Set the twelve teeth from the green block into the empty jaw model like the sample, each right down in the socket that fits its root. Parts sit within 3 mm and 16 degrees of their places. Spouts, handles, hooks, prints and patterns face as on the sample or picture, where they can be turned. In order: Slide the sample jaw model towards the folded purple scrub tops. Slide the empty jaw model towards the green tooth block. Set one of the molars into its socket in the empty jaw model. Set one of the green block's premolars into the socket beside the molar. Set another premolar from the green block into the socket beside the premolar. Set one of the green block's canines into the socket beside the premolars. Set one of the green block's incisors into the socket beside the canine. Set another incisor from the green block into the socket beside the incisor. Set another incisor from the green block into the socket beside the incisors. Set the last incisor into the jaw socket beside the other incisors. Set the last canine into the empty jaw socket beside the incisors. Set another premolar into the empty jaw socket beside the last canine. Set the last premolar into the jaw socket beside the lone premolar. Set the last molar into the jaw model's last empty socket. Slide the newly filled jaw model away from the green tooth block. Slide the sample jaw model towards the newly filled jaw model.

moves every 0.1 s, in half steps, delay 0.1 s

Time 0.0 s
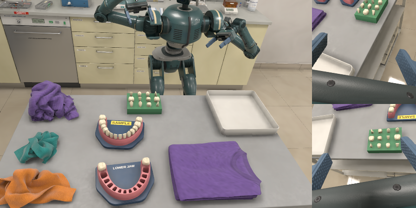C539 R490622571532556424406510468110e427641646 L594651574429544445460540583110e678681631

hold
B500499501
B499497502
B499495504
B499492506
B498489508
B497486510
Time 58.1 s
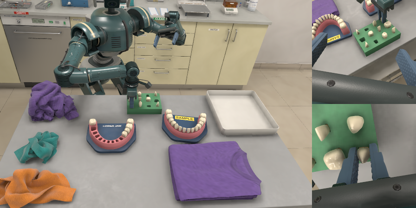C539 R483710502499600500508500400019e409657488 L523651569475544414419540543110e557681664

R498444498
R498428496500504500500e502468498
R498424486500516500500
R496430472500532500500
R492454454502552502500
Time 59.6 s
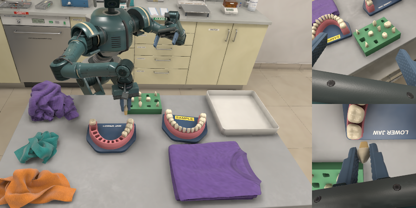C539 R477688466500600501402500478019e407649488 L523651569475544414419540543110e557681664

R492500434500576500500
R492500432500576500500
R492502432500574500500
R494504438500570500500
R494506446500560500500
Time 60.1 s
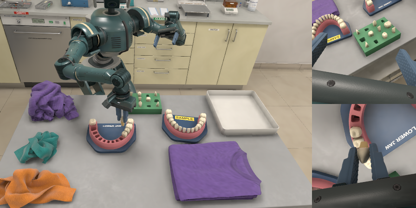C539 R475688448500600501412500547019e412648487 L523651569475544414419540543110e557681664

R496506462500542500500
R498506480498522500500
R498502492498508500500
R498500498
hold
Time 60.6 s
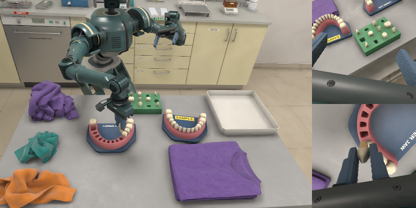C539 R474689441500600500427500569019e417647488 L523651569475544414419540543110e557681664

hold
R500512500498502502500
R500526500498502506500
R500538500498502506500
R500544500
R500542500
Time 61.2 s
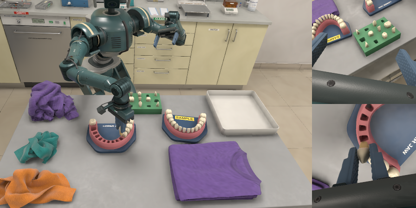C539 R474696441497600498428499570019e417650487 L523651569475544414419540543110e557681664

R500538500
R502532500
R500526500
R500522500
R500518500
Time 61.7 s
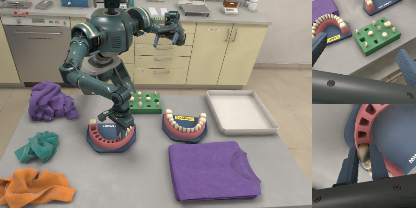C539 R474704441497600498428499570019e416653487 L523651569475544414419540543110e557681664

R500514500
R500508500
hold
hold
R500502500500500500510
R500502500500500500507
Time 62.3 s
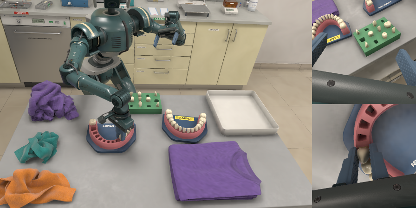C539 R474707441497600498428499570019e416654487 L523651569475544414419540543110e557681664

hold
hold
R500488500
R500470500
R502450502
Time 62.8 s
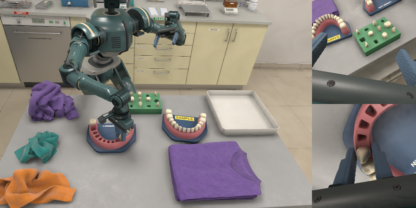C539 R474706441497600498428499570026e416654487 L523651569475544414419540543110e557681664

R502436504
R510442516500494500497
R522468536500486500500
R538490558500478500500
R550498576500470500500
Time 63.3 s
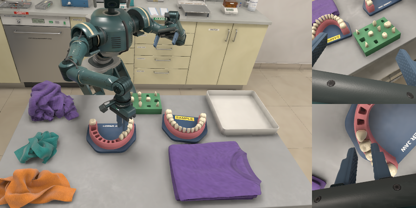C539 R476693444497600498425499566023e416649487 L523651569475544414419540543110e557681664

R556500588502466500500
R558500592502466500500
R558500590502466498500
R558500590502466498500e532496504
R558500590502466500500
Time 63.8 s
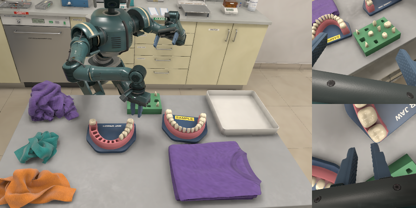C539 R491693467498600498409499541023e421651488 L523651569475544414419540543110e557681664

R558500590502466500500
R558502592502466500500
R558504590502466498500
R556514586502468498500
R552528578502470498500
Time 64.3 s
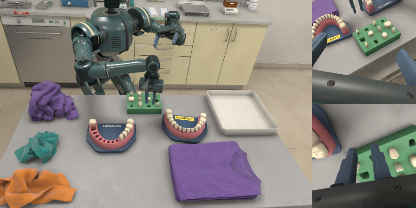C539 R508693491499600499401499510023e434650490 L523651569475544414419540543110e557681664

R540532562502476500500
R524528538500486500500
R512518516
hold
R500502500502500500500
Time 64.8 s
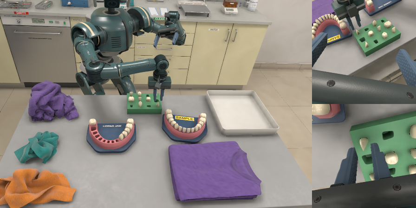C539 R517700505500600499400500492023e443653493 L523651569475544414419540543110e557681664

hold
hold
R500510500
R500522500498500502500
R500534498
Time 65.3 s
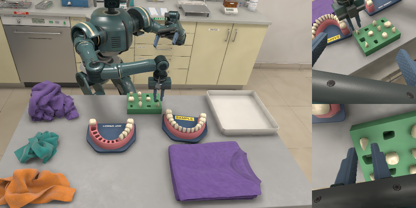C539 R517701505500600500400500492023e443654493 L523651569475544414419540543110e557681664

R500536498
R500532500
R500522500
R500514500
R500508500
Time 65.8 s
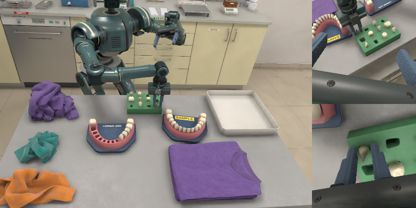C539 R517709505499600499400499492023e443657494 L523651569475544414419540543110e557681664

hold
R500500500500500502500
R500500500500500502477
hold
hold
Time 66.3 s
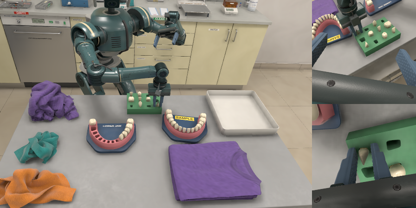C539 R517710505498600499400498492022e444658494 L523651569475544414419540543110e557681664

hold
hold
hold
R500486500
R500470500
R498446498
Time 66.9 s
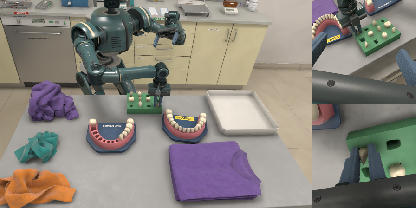C539 R517709505498600499400498492014e444657494 L523651569475544414419540543110e557681664

R494430494500502500500
R482422476500510500500
R470424456500520500500
R452442430500532500500
R442464414500540500500
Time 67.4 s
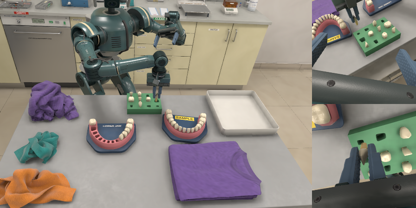C539 R513691500499600499400499500014e440650492 L523651569475544414419540543110e557681664

R436484406502544500500
R436494404500546500500
R434500402500546500500
R434502402500544500500
R434502402500544498500
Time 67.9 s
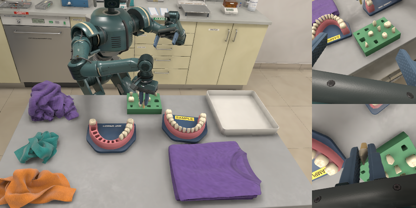C539 R496686475499600500408499539014e425648488 L523651569475544414419540543110e557681664

R436500404498546498500
R436502404498546500500
R438504406500544500500
R440512410500542500500
R448518420500536500500
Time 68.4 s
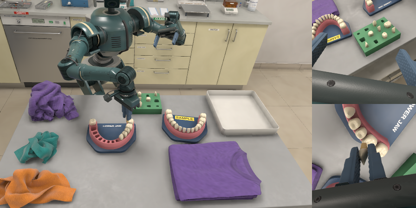C539 R478687450500600501432499573014e415648487 L523651569475544414419540543110e557681664

R464518446498524500500
R482514472498514500500
R494508490
hold
hold
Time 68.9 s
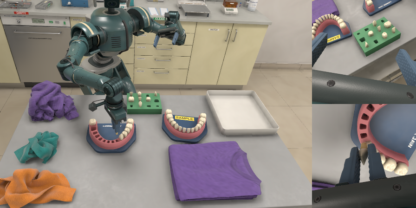C539 R469691437500600500448500586014e415649487 L523651569475544414419540543110e557681664

hold
R500510500500498502500
R502522500500498504500
R502534500500498504500
R502540500
R500540500500500502500
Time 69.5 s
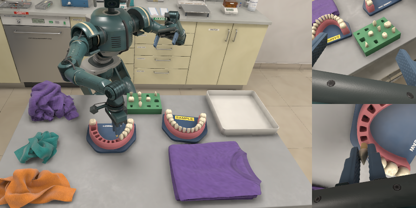C539 R470695437498600500447499585014e416650487 L523651569475544414419540543110e557681664

R500536500e498506500
R502530500
R500524500
R500520502
R500518500
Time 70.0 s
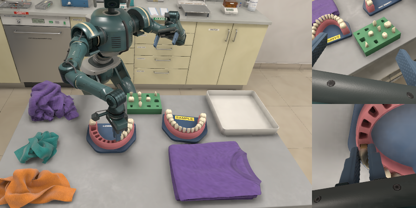C539 R470705437497600500447498585014e415653487 L523651569475544414419540543110e557681664

R500512500
R500506500
R500502500
hold
hold
R500502500500500500510
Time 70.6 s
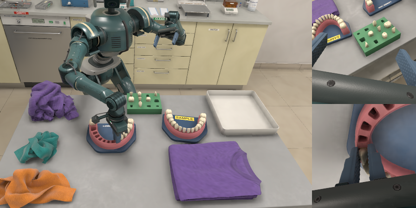C539 R470707437497600500447498585014e415654487 L523651569475544414419540543110e557681664

R500502500500500500507
R500500500
hold
R500490500
R500474500
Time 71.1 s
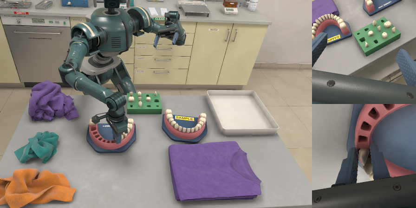C539 R470707437497600500447498585021e415654487 L523651569475544414419540543110e557681664

R500452502
R500430502
R506428516500494500503
R516442536500486500500
R528466560500480500500
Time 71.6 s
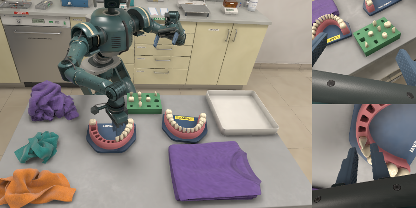C539 R470693439497600500446499584024e415649487 L523651569475544414419540543110e557681664

R538486580500472500500
R544498594500468500500
R546500600500466500500
R548500600502466498500
R548500600502466498500
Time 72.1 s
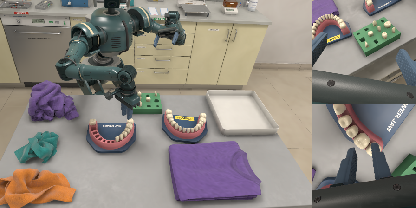C539 R481689460498600499426499568024e413649487 L523651569475544414419540543110e557681664

R546502598502466500500
R546502600502466500500
R548500598500466500500
R548500598500466500500e548494506
R546500596502466500500e552494508
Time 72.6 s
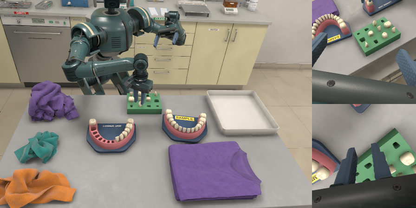C539 R494689486499600499409499541024e421650488 L523651569475544414419540543110e557681664

R546500598502466498500e552496510
R546504598502466498500
R546508598502466500500
R546522594502468500500
R542540584500470498500
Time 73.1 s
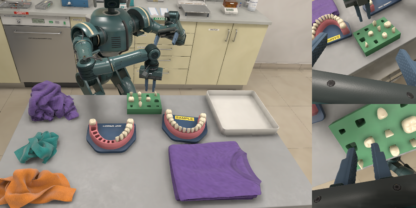C539 R507690513499600500400500510024e437649491 L523651569475544414419540543110e557681664

R532548568500476498500
R520540540502486500500
R510526518502494500500
R504512506
hold
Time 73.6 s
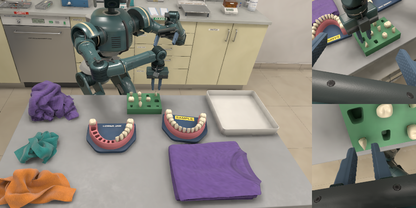C539 R515700527500600500400500492024e447653495 L523651569475544414419540543110e557681664

hold
hold
R500512498498500500500
R502524498
R504534498498502502500
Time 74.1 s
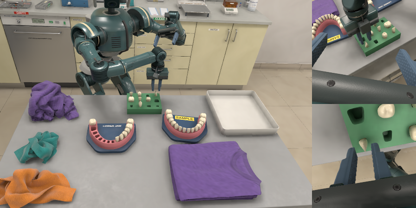C539 R515702527500600499400500492024e447654495 L523651569475544414419540543110e557681664

R504536498
R502530500
R500524500
R500514500
R500508500
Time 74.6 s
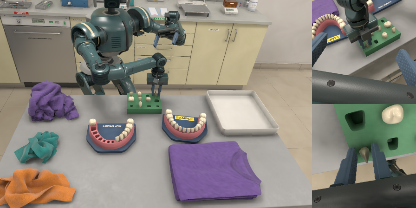C539 R515710527499600499400499493024e448658496 L523651569475544414419540543110e557681664

hold
hold
R500500500500500500476
hold
hold
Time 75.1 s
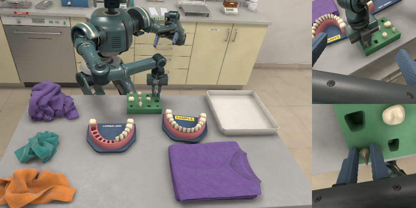C539 R515710527499600499400499493016e448658496 L523651569475544414419540543110e557681664

hold
hold
hold
R500486500
R500472500
R498450500
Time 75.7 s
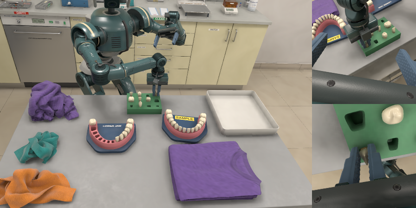C539 R515708527499600499400499493014e448658496 L523651569475544414419540543110e557681664

R496434496500496500500
R488422478500488500500
R476420456500476500500
R462428430500462500500
R454446410498452500500e434466476
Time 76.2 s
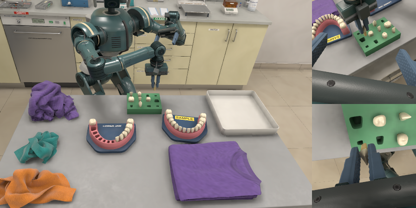C539 R510688518500600499403500475014e442648493 L523651569475544414419540543110e557681664

R450470402498448500500e422470476
R448488400500446500500e422486480
R446498398500444500500e426500484
R448500400498444500500e438502490
R448498398498444500500
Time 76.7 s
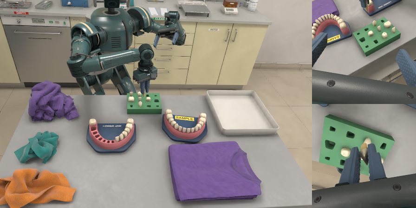C539 R496684492500600499427500432014e422645488 L523651569475544414419540543110e557681664

R448498400498444500500
R446500398498442500500
R448502398498444500500
R450500400498444500500
R450500400498444500500
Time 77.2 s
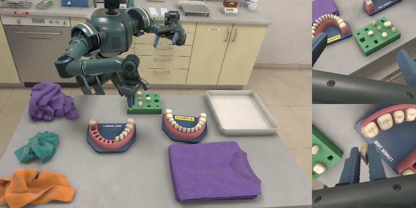C539 R483684467500600500465500407014e413646488 L523651569475544414419540543110e557681664

R448504398498444500500
R448510398498444500500
R452520406498448500500
R458530418498454500500
R474530444498468500500
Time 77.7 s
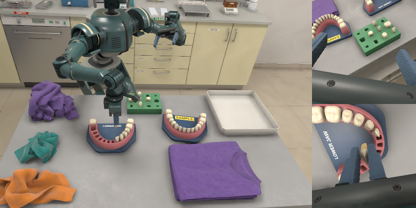C539 R468687442500600501513501401014e411646488 L523651569475544414419540543110e557681664

R486524470498482500500
R496512490498492500500
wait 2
R500500500
hold
R502506500500504504500
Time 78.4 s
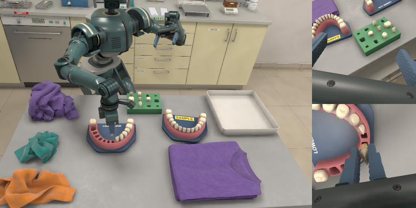C539 R465691436500600500525500403014e412648487 L523651569475544414419540543110e557681664

R504512500500508506500
R506518502
R504522500
R500530500
R500538500
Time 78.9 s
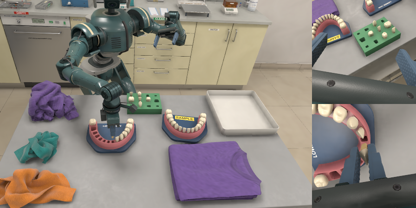C539 R466695436497600500522500402014e414649487 L523651569475544414419540543110e557681664

R500536500
R500532500
R500526500e496502500
R500522500
R500518500
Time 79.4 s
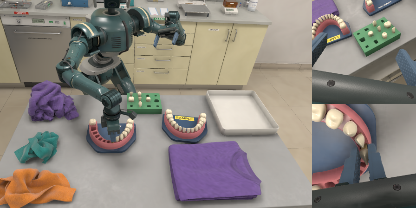C539 R466704436497600500522500402014e413652487 L523651569475544414419540543110e557681664

R500516500
R502512500
hold
R500502500
hold
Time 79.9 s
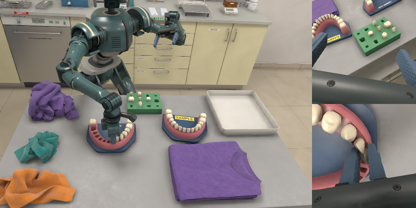C539 R466707436497600500522500402014e413653487 L523651569475544414419540543110e557681664

hold
R500502500500500500510
R500502500500500500507
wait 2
R500488500
R500470500
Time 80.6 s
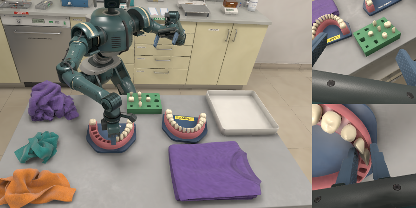C539 R466707436497600500522500402021e413653487 L523651569475544414419540543110e557681664

R500448502
R500432504
R506436520500502500503
R514462546
R522484572500504500500
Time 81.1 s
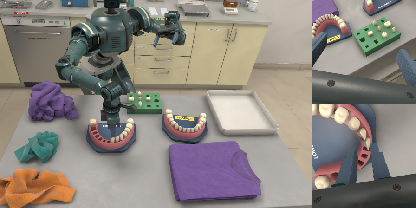C539 R467694437498600500521500402024e412648487 L523651569475544414419540543110e557681664

R530494594502506500500
R534498606502506500500
R536502610502506500500
R536502610502506500500
R536500610502506498500
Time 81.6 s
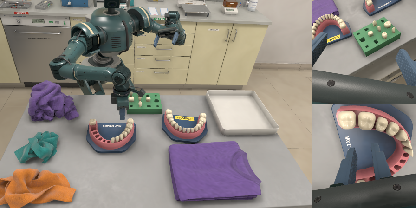C539 R475692462498600500517500401024e406649488 L523651569475544414419540543110e557681664

R536500612502504498500
R536502610502504500500e524498498
R536504610502506500500e536494500
R536508610502506500500
R534516604502506500500
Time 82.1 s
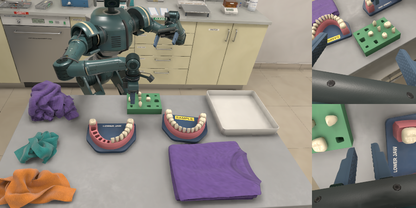C539 R486692494499600500511500401024e414649487 L523651569475544414419540543110e557681664

R532528596500506498500
R524536578
R516532548502502500500
R508520520502502500500
R504510506
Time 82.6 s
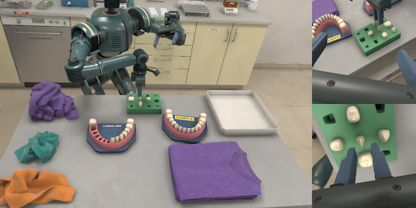C539 R493699513500600500508500400024e423651488 L523651569475544414419540543110e557681664

hold
hold
hold
R500512500
R500524500
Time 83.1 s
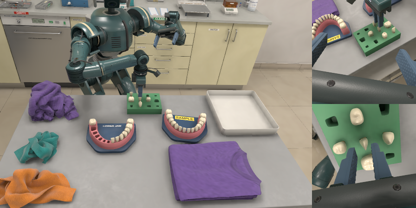C539 R493700514500600500507500400024e423652488 L523651569475544414419540543110e557681664

R500532500500498502500
R500536500
R500532500
R500524500
R500514500
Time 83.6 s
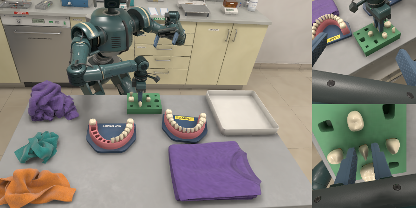C539 R493709514499600500508500400024e423656488 L523651569475544414419540543110e557681664

R500508500
hold
hold
R500500500500500500476
hold
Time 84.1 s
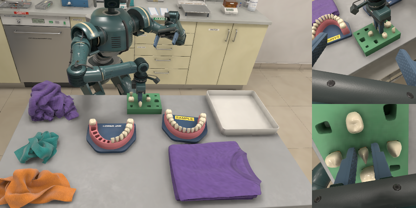C539 R493710514499600500508500400024e423656488 L523651569475544414419540543110e557681664

hold
hold
hold
hold
R500486500
R500470500
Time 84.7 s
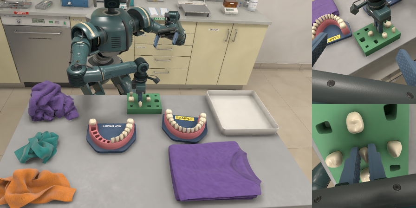C539 R493710514499600500508500400014e423656488 L523651569475544414419540543110e557681664

R500448498
R496430494
R490422478498502500500e488460498 Le500502500
R482424456
R472442430500504500500
